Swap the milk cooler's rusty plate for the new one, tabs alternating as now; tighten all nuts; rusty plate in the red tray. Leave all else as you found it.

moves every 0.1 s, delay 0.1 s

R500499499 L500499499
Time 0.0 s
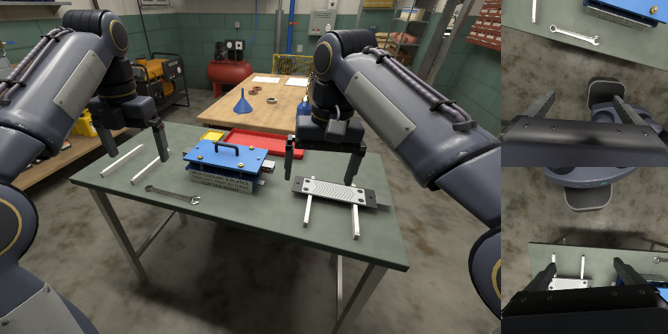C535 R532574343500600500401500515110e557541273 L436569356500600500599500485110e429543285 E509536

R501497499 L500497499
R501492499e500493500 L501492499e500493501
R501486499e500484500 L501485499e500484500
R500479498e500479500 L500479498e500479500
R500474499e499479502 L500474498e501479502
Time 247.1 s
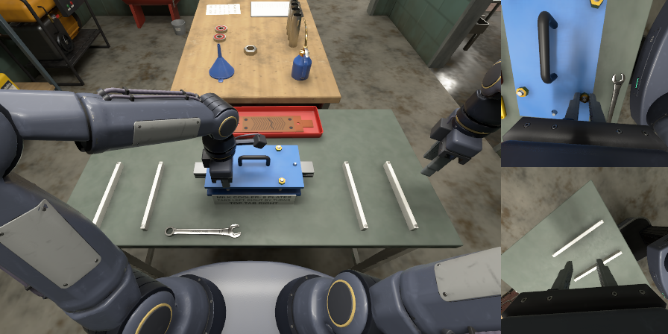C555 R604613331500600500450500413045e577535260 L481633331500600500499500400017e431536284 E500555

hold
hold
hold
L500499499500512500500
L500499499500524499500
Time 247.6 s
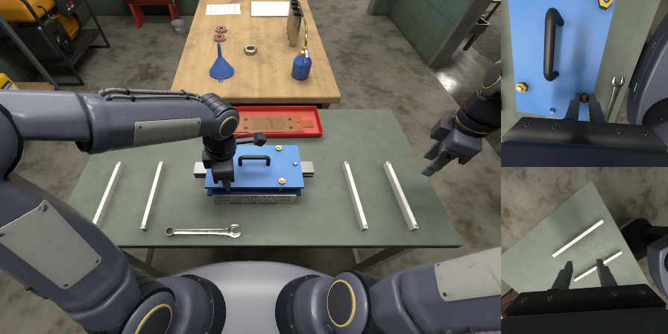C555 R604613331500600500450500413045e577535260 L481633331500600500509500400016e431536284 E500555

L499499499500530499500
L499500499500529500500
L499500499501519500500
L499500499500508500500
L499499499500503500500
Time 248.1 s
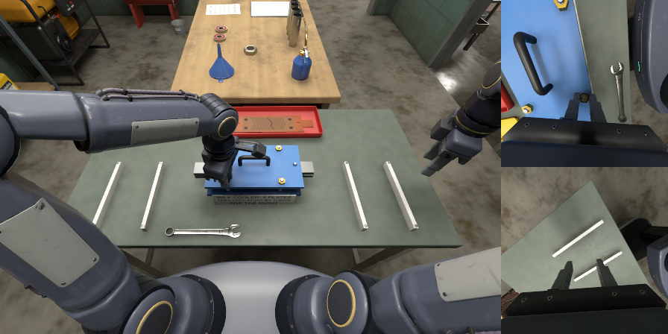C555 R604613331500600500450500413045e577535260 L481633331501600500470500405018e430536285 E500555

hold
L500499499500501500510
hold
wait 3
L499500499
L499499499
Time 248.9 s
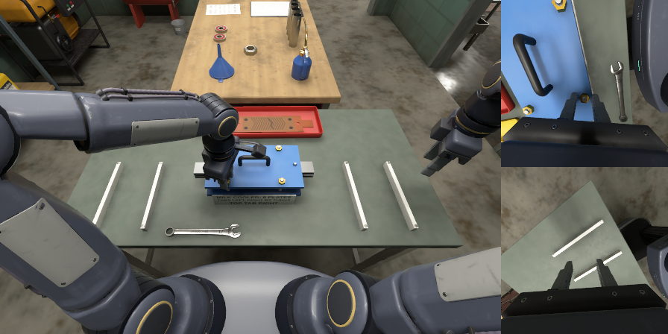C555 R604613331500600500450500413045e577535260 L481632331501600500469500405028e430536285 E500555

L499491499
L499482500500497500500
L499475502500481500500
L499473505500463500500
L500477513500455500500
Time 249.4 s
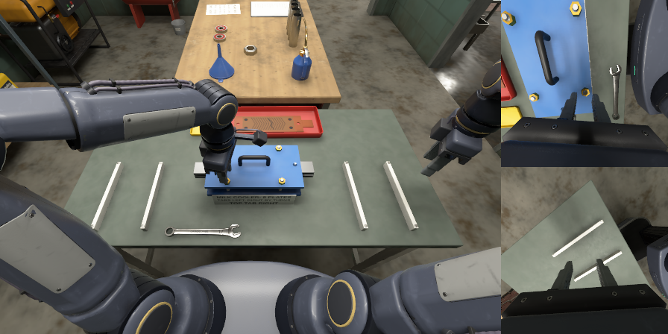C555 R604613331500600500450500413045e577535260 L481624332501600500488500401028e429535282 E500555

L500484521500453500500
L500492527500454500500
L499497532500453500500
L499500534500454500500
L500501535500453500500
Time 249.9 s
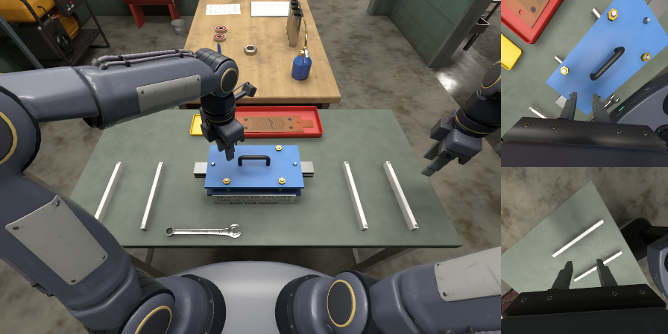C555 R604613331500600500450500413045e577535260 L481618346500600500569500427028e434536286 E500555

L500505531500453500500
L499511524500453500500
L499519515500453500500
L500525508501456500500
L500523503501474500500
